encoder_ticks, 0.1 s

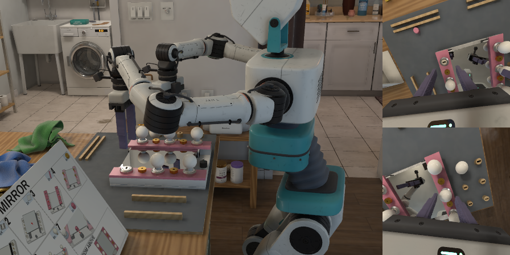R joints 101 7 -88 84 -79 94 -88, 437 31 123, 0 1 -100, -24 -97 -1, 57. L joints 97 52 -79 97 97 -106 -127, 468 280 155, 0 0 -100, 13 -99 0, 62. Torso joints 291. Base. Camera -158 1362 651, 34 -87 -35, -94 -35 -2
3198,2128,1044,3006,1146,3115,1044,57,3156,2639,1153,3147,3150,838,608,62,291,0,0,2048

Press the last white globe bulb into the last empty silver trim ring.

3223,2182,1067,3083,1175,3139,1074,57,3177,2555,1121,3126,3163,862,672,62,290,0,0,2048
